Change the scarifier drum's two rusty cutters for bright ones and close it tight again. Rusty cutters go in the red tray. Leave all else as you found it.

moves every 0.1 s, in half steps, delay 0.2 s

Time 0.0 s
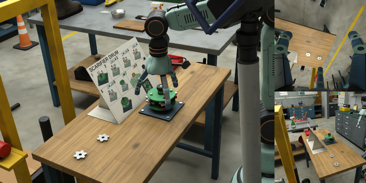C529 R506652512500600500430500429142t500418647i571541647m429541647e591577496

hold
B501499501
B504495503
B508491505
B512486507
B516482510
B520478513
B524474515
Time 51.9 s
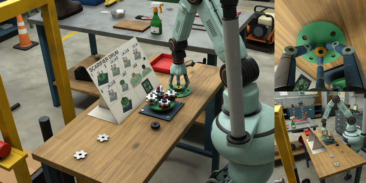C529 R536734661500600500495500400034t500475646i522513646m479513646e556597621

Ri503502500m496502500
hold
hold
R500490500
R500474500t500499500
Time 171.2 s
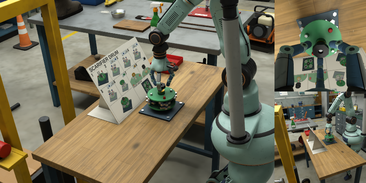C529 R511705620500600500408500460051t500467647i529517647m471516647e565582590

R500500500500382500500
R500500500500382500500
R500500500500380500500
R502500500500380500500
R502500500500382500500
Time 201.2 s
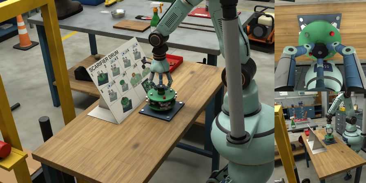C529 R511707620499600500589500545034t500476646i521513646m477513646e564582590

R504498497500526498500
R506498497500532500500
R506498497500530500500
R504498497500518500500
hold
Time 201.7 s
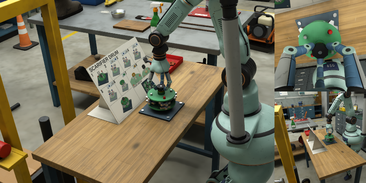C529 R511707620500600500597500525034t500476646i521513646m477513646e564582590

hold
R504498497500514498500
R504498497500526498500
R504498497500530500500
R504498497500530500500
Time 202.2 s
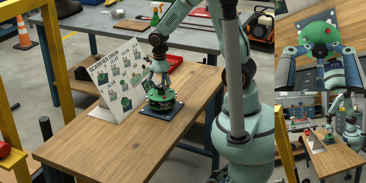C529 R511707620500600500599500512034t500476646i521513646m477513646e564582591

R504498497500520500500
hold
hold
Rt500523489i471486484m528482483
Rt500508497i489495496m511493496
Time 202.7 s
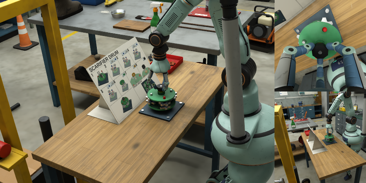C529 R511707620500600501600500497035t500475646i521513646m477513646e564582590

Rt500499500i501500500m499500500
Rt500497500i502502500m498501500
Rt500496500i504503500m496502500
Rt500494500i506504500m495504500
Rt500494500i506504500m496503500
Rt500496500i504502500m498502500
R500500500500492500500t500499500
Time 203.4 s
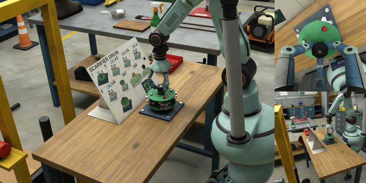C529 R511707620500600500600500498047t500469646i527516646m472516646e565582590

R500500500500452500500
R500500500500408500500
R500500500500388500500
R500500500500382500500
R500500500500384500500
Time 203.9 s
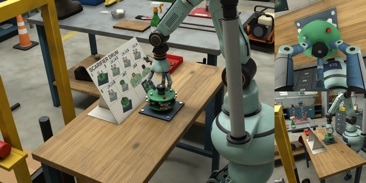C529 R511707620500600501595500532051t500466646i529517646m471517646e565582590

R500500500500384500500
R500500500500384498500
R500500500500382498500
R500500500498384500500
R500500500498384500500
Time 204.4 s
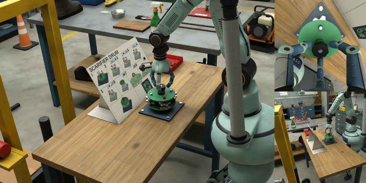C529 R511707620500600501514499599051t500466646i529517646m471517646e564582590

R500500500500384500500
R500500500500382500500
R500498500500382500500
R500498500500390500500
R500500500500430500500
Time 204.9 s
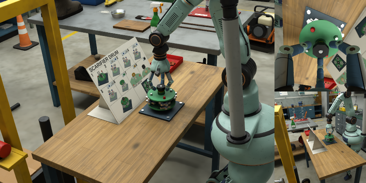C529 R511707620500600500413500549051t500466646i529517646m471517646e565582590

hold
hold
hold
hold
hold
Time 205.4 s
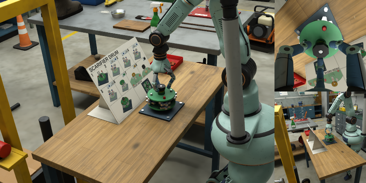C529 R511707620500600500400500509051t500466646i529517646m471517646e565582590

R500502500
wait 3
Rt500511500i490494500m509494500
hold
Rt500507500i493496500m507496500
Rt500505498i491495496m508496497
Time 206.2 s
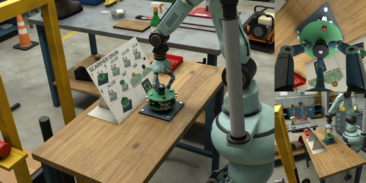C529 R511707620500600500400500509043t500471647i526515647m474515646e565582590

Rt500514493i479488489m519489490
Rt500520489i473484483m526485484
Rt500520489i472485483m526485484
Rt500519491i474486485m525486486
R500498500500524500500t500518491
R500498500500566500500
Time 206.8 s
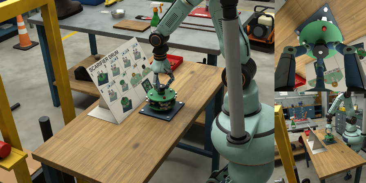C529 R511707620500600500400500509035t500476645i524513646m477513646e564582590

R500496500500598500500
R500496502500606500500t500520490i472486484m526485484
R500496502500608500500t500523489i468485481m529483481
R500496502500608500500t500526486i465483477m532481478
R500496502500598500500t500527485i464483475m533480476
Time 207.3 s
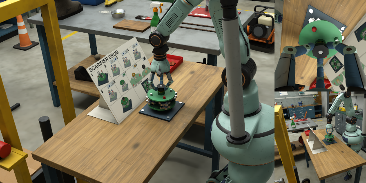C529 R511707620500600500425500566035t500475645i524512646m478513646e564582590

R502496502500578500500
R502496502500562500500
R502496502500560500500
R502496502500558500500
R502496502500558500500
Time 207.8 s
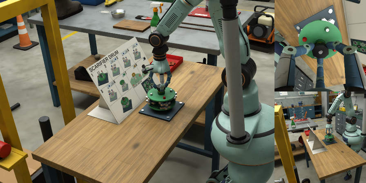C529 R511707620500600500503500600035t500475645i524512645m478513645e564582591

R502496502500558500500
R502494502502558500500
R502494502502546500500
hold
Ri464484476
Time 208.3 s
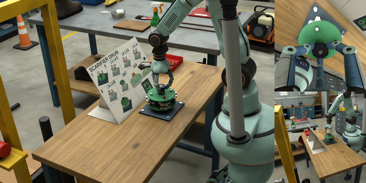C529 R511707620500600500553499585035t500475645i523512645m478512645e564582590

R504496501500500500500
hold
R504494501500506500500
R504494501500520500500
R504496501500528500500
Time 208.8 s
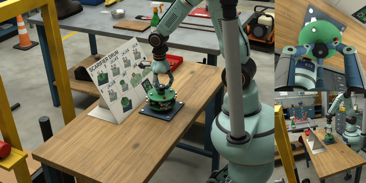C529 R511707620500600500558500581035t500475645i523512645m477512645e564582590

R504496501500532500500
R504494501500524500500
R504494499500512500500
hold
hold
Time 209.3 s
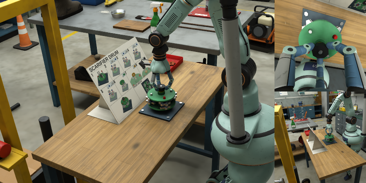C529 R511707620500600500575500566035t500475645i523512645m477512645e564582591

R504494501500512500500
R504494501500526500500
R504494499500532500500
R504494499502530500500
R504494499502520500500
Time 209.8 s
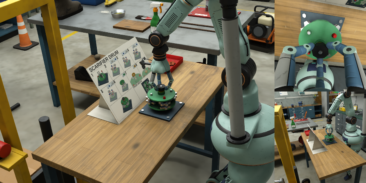C529 R511707620500600500583500555035t500475645i523512645m477512645e564582591

R504494499500506500500
hold
hold
R504494499500512500500
R504494499500526500500i464485476
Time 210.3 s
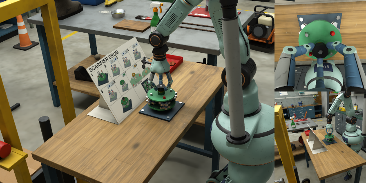C529 R511707620500600500589500545035t500475645i523512645m477512645e564582590

R504494499500532500500
R504494499500530500500
R504494499500518500500
hold
hold
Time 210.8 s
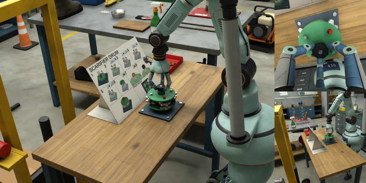C529 R511707620499600500597500523035t500475645i523513645m477512645e564582591

R504494499500514498500
R504494499500528498500
R504494499500532500500
R504494499500530500500
R504494499500518500500
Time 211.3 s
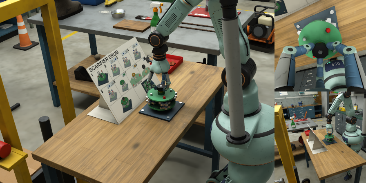C529 R511707620500600500600500509035t500475645i523513645m477512645e564582591

R504494499502506500500
Rm535481475
R504494499500500500500
hold
hold
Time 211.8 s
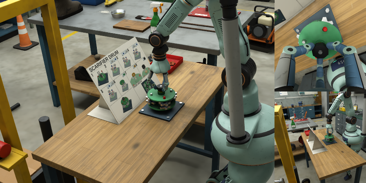C529 R511707620500600501600500498035t500475645i523513645m477512645e564582590

Rt500521490i472487484m528485483
Rt500507497i489496496m510494496
Rt500499500i501500500m499500500
Rt500497500i502502500m498502500
Rt500496500i503503500m497503500
hold
Rm498501500
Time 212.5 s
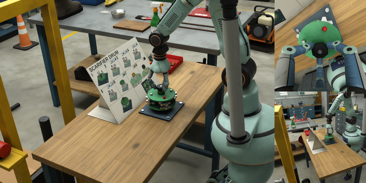C529 R511707620500600500600500498041t500471646i525513646m475513646e565582590

hold
R500500500500492500500t500499500i502501500m499501500
R500500500500452500500t500498501m498502501
R500500500500408500500t500498501
R500500500500386500500t500498501
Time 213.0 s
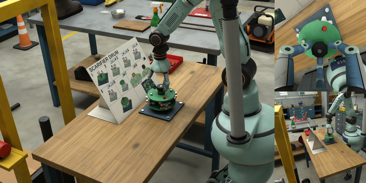C529 R511706620500600500600500505046t500469646i527516646m473515646e565582590

R500500500500384500500
R500500500500384500500
R500500500500382500500
R500500500500382500500i501501501
R500500500500384498500
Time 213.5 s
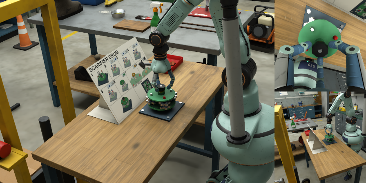C529 R511707620500600501546500589049t500467647i528516646m471516647e565582590

R500500500500384498500
R498500500498382500500
R500500500498384500500
R500500500500382500500
R500498500500384500500
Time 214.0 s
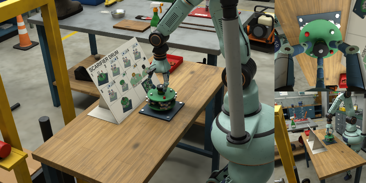C529 R511707620500600500441500581050t500467647i529517647m471516647e565582590

R500498500500390500500
R500500500500432500500
R500500500500474500500
hold
hold
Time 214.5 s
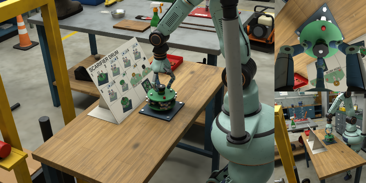C529 R511706620500600500400500509050t500467647i529517647m471516647e565582590

Rt500506500i494496500m505497500
Rt500503499i496497499m504498499
Rt500514495i483490493m517491493
Rt500505500i498499500m504498500
Ri500501500m499501501
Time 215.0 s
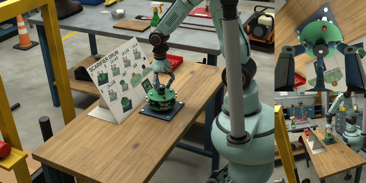C529 R511706620500600500400500509040t500473646i525514646m476514646e565582590

R500500500t500505499i488494496m510494497
Rt500517491i473485485m526485485
Rt500527483i462478473m537478473
Rt500527484i463479474m536479474
Rt500526485i464480475m535480475
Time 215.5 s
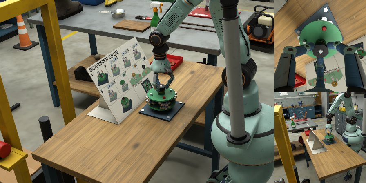C529 R511707620500600500400500509036t500476645i524513645m478513645e565582590

R500498500500508500500t500526486i464481476
R500498500500546500500
R500500500500586500500
R500500502500604500500
R500500502500606500500
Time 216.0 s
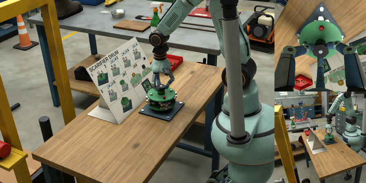C529 R511707620500600500409499541035t500476645i524512645m478514645e565582590

R500500500500608500500i461484475m532477476
R500500498500608500500i459487475m529475477
R498500498500590500500m525473478
R496500499500572500500i455492475m522469478
R494500501500562500500i454495475m520466478
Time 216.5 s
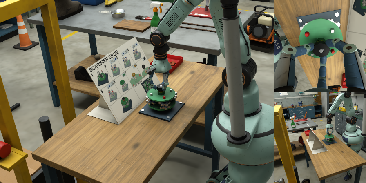C529 R512707620500600500479500598036t500476645i530505645m487520644e565582590

R494500501502562500500i453497475m519464478
R494500501502564500500t501526486i452499475m518462477
R492500503502566500500t501526486i452501475m516460477
R493498505502566500500t501526486i451503475m514457477
R499500504500560498500t501527485i454509477m513453475
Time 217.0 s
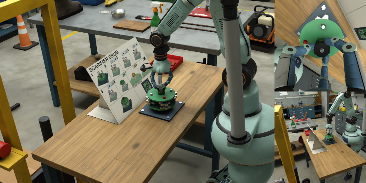C529 R512707619500600500526500597037t500476645i531501645m492524643e565582590

R504498501500540500500t501527485i457514480m512451475
Rt502527485i459517481
Rt502527485i458518481
Rt502526485i457518480
R505496503502506500500t502526485
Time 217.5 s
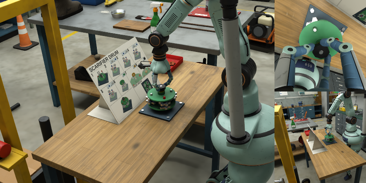C529 R511707619500600500556500583035t500477644i524494642m495528642e564582591

R505496503502516500500t502526485
R503496504500528500500t502526485
R503496506500536502500t502525486i456518479
R503496506502534502500t502525486m507449476
R503494506502524500500t503526485m506449477
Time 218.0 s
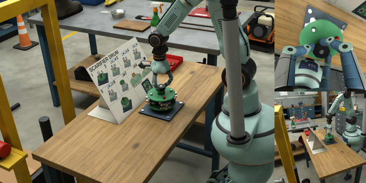C529 R511707619500600499569500573035t500477644i525491641m497527641e564582591

Rt503526486m505450478
Rt503526486m504450479
Rt503526486i455522480
Rt501520490i461514483m508459482
Rt501507497i483501494m508484493
Rt500499500i501501500m499501500
Rt500497500i503502500m497502500
Rt500496500i505503500m495503500
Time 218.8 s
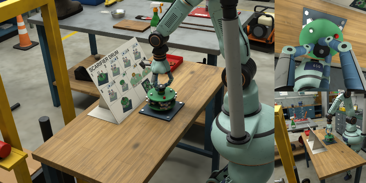C529 R511707619500600499574500567036t500476644i525489641m498526640e564582591

Rt500483501i516520503m476507503
Rt500466501i528534504m463508505
Rt500466500i523533504m461504505
Rt500484500i514521502
Rt500499500i503511501m486497501
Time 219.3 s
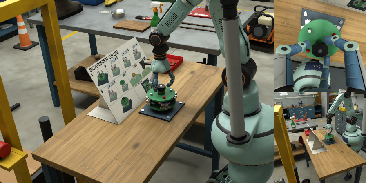C529 R511707620500600500576500565077t500449647i544512645m472533645e564582590

Rm493496500
hold
R500498500i499501500
R500482500
R500462500m499500500
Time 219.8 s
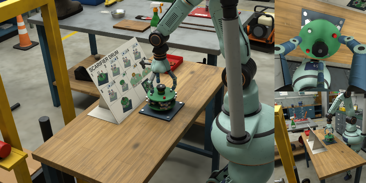C529 R511707620500600500576500565100t500442646i551528647m451529647e565582590

R500438498
R502418498
R504406497
R502406500
R500424500
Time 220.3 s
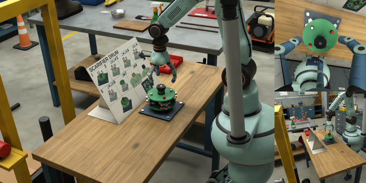C529 R511694619500600500576500565100t500442646i550529647m450529647e573579586

R500452500
R500476500
hold
R500500500
hold
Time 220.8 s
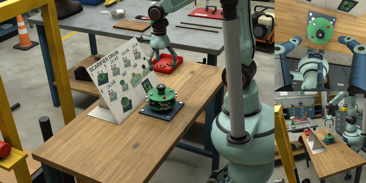C529 R512677619500600500576500565100t500442646i550529647m450529647e581578581

hold
hold
hold
hold
hold
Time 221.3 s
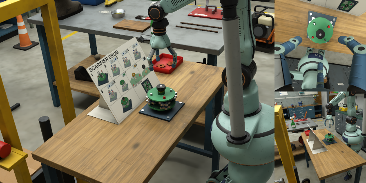C529 R512677619500600500576500565100t500442646i550529647m450529647e581578581

hold
hold
hold
hold
hold
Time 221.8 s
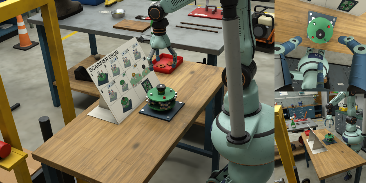C529 R512677619500600500576500565100t500442646i550529647m450529647e581578581

done
